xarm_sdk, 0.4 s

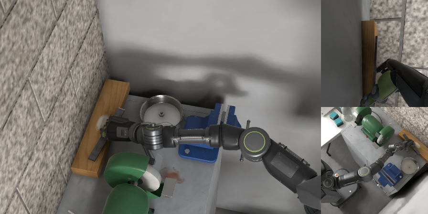R 748 -338 941, 35 -64 -68, 93 32 17, 57, tips 16 -2 113, 18 91 111, 6 50 70, -12 46 64, -26 43 58. Camera 305 593 2421, 17 -57 -80, -97 -24 -3
arm.set_servo_cartesian([748.4, -338.4, 940.8, 165.9, 45.3, 98.8])
arm.set_gripper_position(577)
arm.move_thumb(16.0, -2.5, 113.0)
arm.move_index(17.7, 90.9, 111.1)
arm.move_middle(6.3, 49.9, 70.5)
arm.move_ring(-11.8, 46.0, 63.5)
arm.move_little(-25.8, 43.5, 57.9)

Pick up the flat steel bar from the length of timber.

arm.set_servo_cartesian([751.6, -338.0, 957.0, 166.4, 45.3, 99.4])
arm.set_gripper_position(567)
arm.move_thumb(16.0, -2.1, 112.8)
arm.move_index(19.0, 91.0, 111.2)
arm.move_middle(6.3, 49.9, 70.3)
arm.move_ring(-11.8, 46.0, 63.6)
arm.move_little(-25.7, 43.5, 58.0)
